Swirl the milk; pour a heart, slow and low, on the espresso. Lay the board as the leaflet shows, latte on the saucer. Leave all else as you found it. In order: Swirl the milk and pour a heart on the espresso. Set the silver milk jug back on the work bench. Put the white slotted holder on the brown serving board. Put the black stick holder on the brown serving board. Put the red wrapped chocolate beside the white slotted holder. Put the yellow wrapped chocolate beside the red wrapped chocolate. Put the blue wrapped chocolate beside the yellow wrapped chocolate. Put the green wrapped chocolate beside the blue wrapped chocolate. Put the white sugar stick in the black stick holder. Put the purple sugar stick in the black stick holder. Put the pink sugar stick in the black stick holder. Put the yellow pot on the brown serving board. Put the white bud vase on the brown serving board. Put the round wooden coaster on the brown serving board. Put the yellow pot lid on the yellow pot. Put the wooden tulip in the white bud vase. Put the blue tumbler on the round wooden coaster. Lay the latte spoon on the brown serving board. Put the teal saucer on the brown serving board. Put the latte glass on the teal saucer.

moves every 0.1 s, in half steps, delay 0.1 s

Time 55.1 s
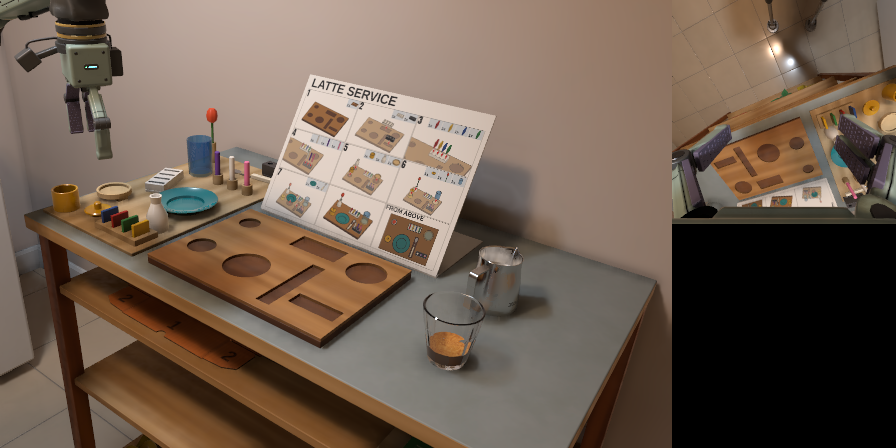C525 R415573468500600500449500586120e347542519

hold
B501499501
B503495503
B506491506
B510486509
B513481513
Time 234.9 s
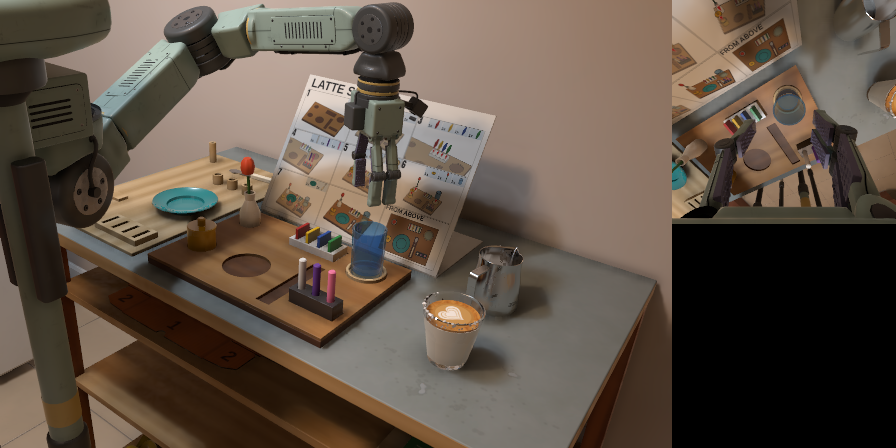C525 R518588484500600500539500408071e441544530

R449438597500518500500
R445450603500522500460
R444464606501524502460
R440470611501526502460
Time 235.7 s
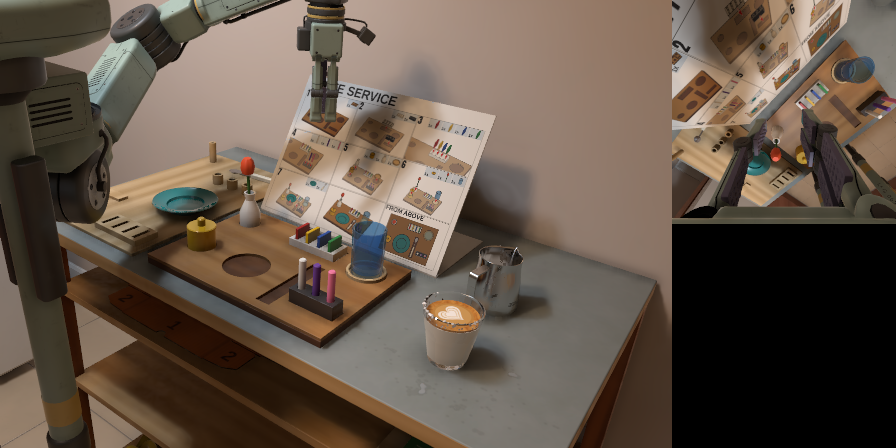C525 R495569526500600500509500400039e414546539

R440512611500530500500e437504503
R442518610502530499500e446514505
R442530610502530499500e449512503
R443538607503530501500e454514503
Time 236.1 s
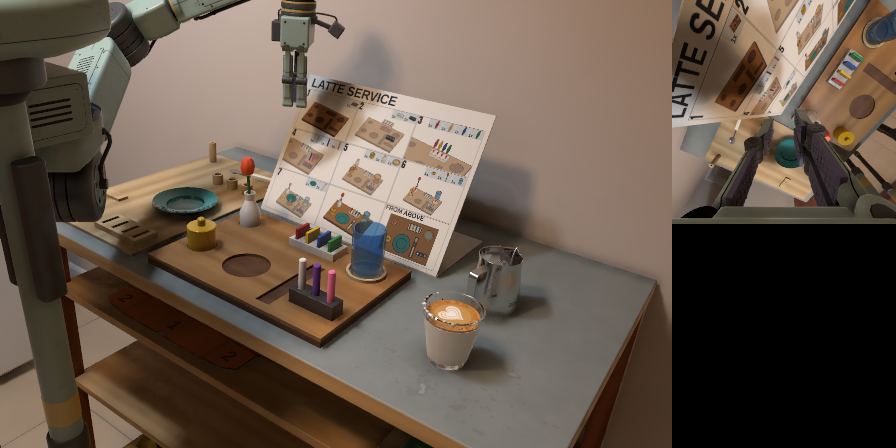C525 R483571549500600499488499401025e401548540

R446550601501528502500e463526507
R448564597500528500500e463522504
R452578591502526499500e463524504
R455588580502524499500
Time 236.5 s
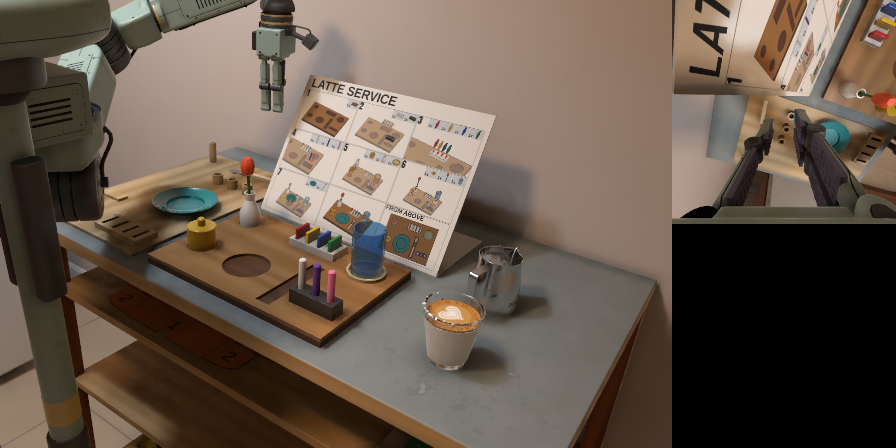C525 R471581571500600499468499405025e392552541

R465602565502522499500
R475608550502520499500
R483612535503516501500
R489606522501510502500
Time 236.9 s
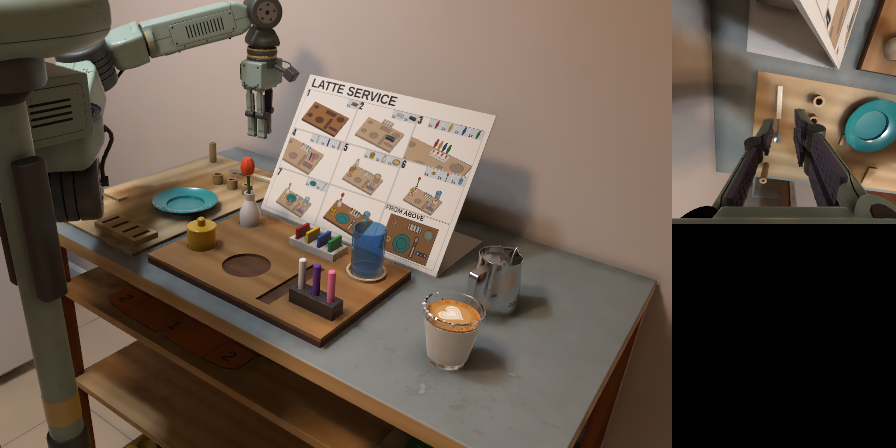C525 R463601585500600500453500412025e386562543

R497578511500506500500
R498550505
R498522501
hold
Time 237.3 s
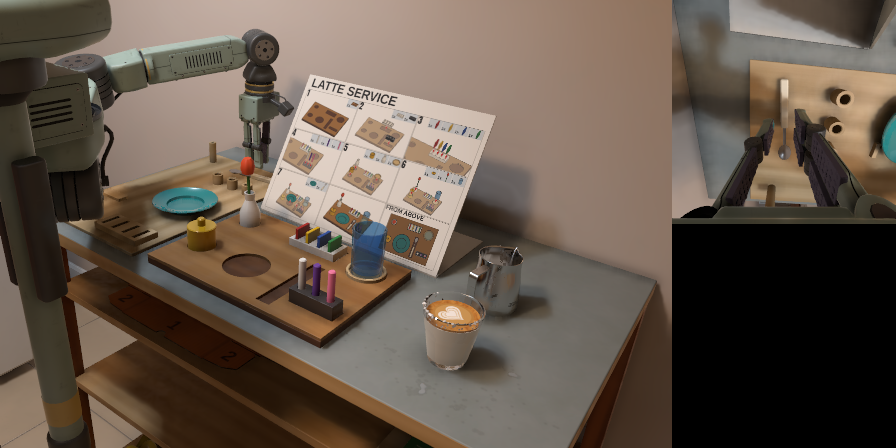C525 R462618588500600500448500414025e384570544

hold
hold
hold
R500510500
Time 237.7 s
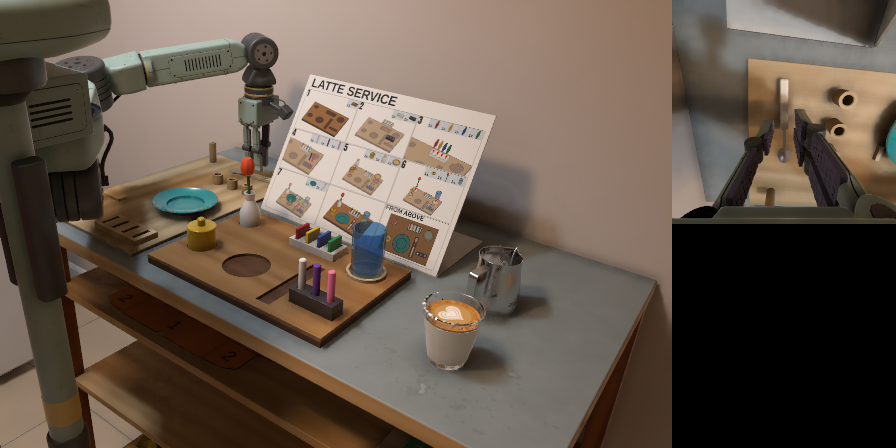C525 R462619588500600500449500414025e384571544

R500522500
R500530500
R501528502
R503518501
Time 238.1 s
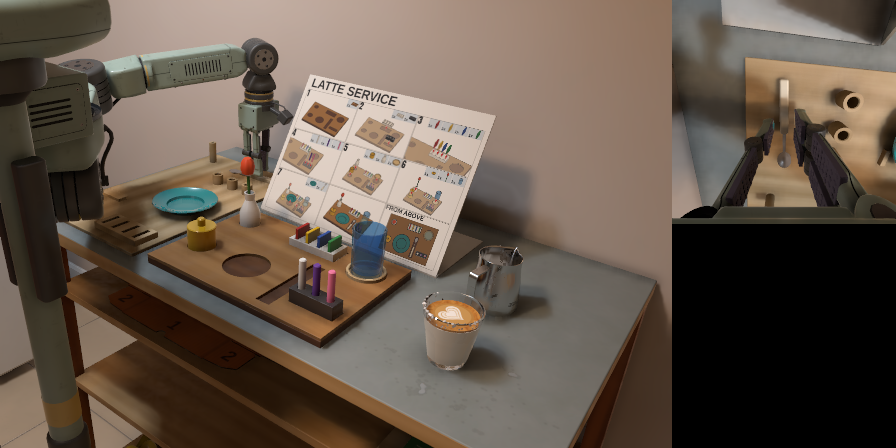C525 R462623588500600500448500414025e383573544

R502506499
hold
hold
hold
